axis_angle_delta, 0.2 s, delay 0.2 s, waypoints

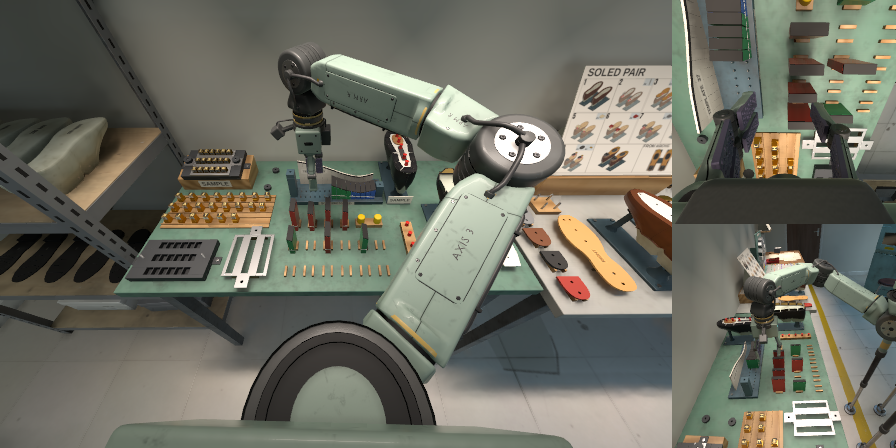R 712 70 165, 1 0 -100, -100 -3 -1, 63. Base. Head 1 50. Camera 233 2 543, 64 1 -77, 2 -100 0

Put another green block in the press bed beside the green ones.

position: -8.1 4.8 -1.0; rotation: 0.49 0.81 -0.31 0.5
base: 0.0 0.0 0.0
